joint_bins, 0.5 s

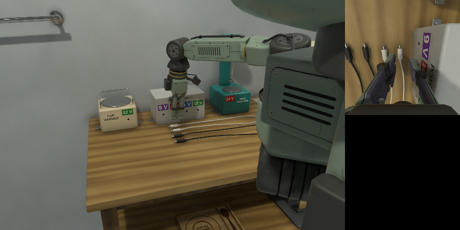R joints 56 106 -97 79 103 -79 -49, 832 -169 64, 15 0 -99, 94 -33 14, 28. Torso joints 567. Base. Camera 32 341 458, 78 -48 -39, -54 -84 -3

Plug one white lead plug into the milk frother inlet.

129 119 119 133 120 141 128 53 128 128 128 128
